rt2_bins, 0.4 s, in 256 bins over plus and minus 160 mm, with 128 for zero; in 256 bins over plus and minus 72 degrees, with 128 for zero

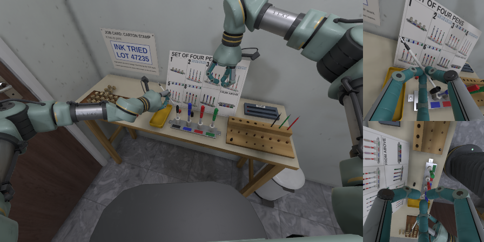R 582 -182 269, 1 1 -100, -77 64 0, 14, tips 0 -15 133, 13 7 133, -13 8 133. L 644 39 164, 76 -54 -38, -7 -64 77, 2, tips 0 11 147, 7 -5 146, -5 -5 146. Base. Camera 106 -4 594, 66 -3 -75, -5 -100 0

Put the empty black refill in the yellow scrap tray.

0 113 39 115 128 128 105 230 128 128 128 128 128 128 128 128 128 143 142 104 106 183 158 255 128 128 128 128 128 128 128 128 128 128 128 128
